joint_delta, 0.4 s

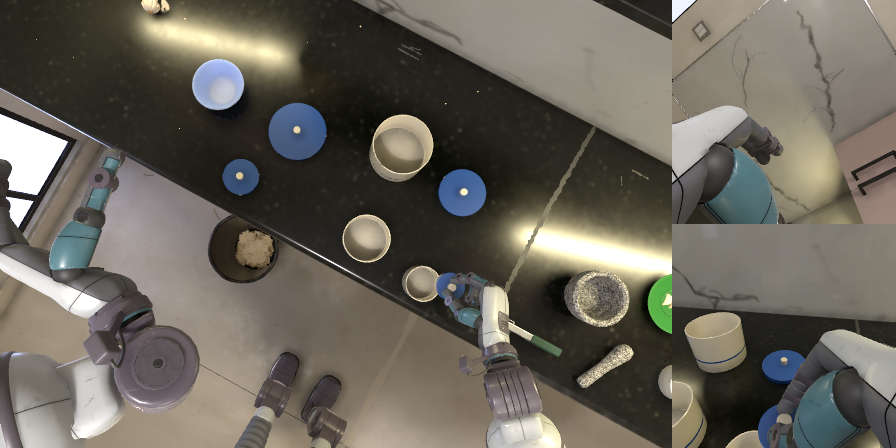R joints 46 46 -29 126 45 -68 62, 641 -118 143, 3 54 -84, 100 -3 1, 2, tips 23 43 153, 24 75 154, 9 56 79. L joints 25 141 15 139 -116 106 31, 516 464 661, 85 52 -6, 52 -85 10, 119, tips 21 13 152, 30 -130 154, 6 -130 154. Torso joints 490. Camera 589 143 1158, 5 3 -100, 48 -87 0

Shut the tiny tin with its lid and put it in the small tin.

R476507501520498510502498t502509498i501491497m500500500 L500500500500501500500500
